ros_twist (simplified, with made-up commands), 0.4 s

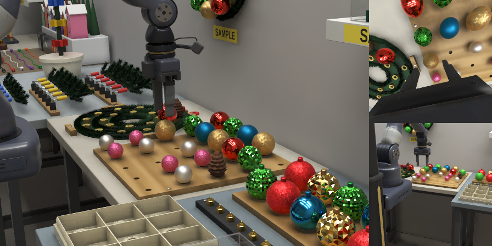R 466 -37 80, 0 0 -100, 0 -100 0, 62. Base. Camera -32 -1342 423, 37 89 -26, 92 -40 -4

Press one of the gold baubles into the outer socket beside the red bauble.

twist: {linear: {x: -0.001, y: -0.003, z: -0.033}, angular: {x: 0.00, y: 0.00, z: -0.01}}
gripper: {position: 0.062}
cmd_vel: {linear: {x: 0.000, y: 0.000}, angular: {z: 0.000}}
